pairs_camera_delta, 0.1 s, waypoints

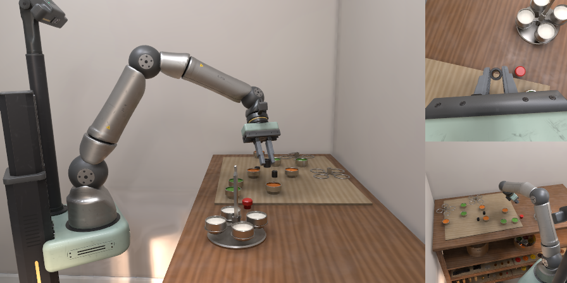R 166 58 1051, 15 91 -39, -98 7 -21, 20. Base. Camera 406, -3 -98 -19

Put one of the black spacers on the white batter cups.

position x=-57 y=-18 z=-94 rotation rx=+0.0 ry=+0.0 rz=+0.5 grip=-8 | base forward=+0 left=+0 turn_left=+0.0
